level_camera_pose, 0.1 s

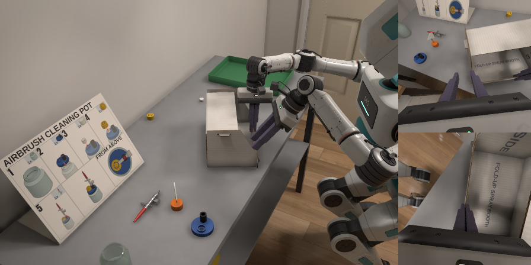R 179 878 1211, -2 99 -13, -100 -2 3, 2. L 160 781 999, -59 81 2, 4 0 100, 36. Base. Camera 919, -2 59 81, 100 4 0
R545720553498599487400498503002 L540695500441581502504500600036 B500500500

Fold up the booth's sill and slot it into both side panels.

R544721553505599486400506504028 L535694487439579498498501600072
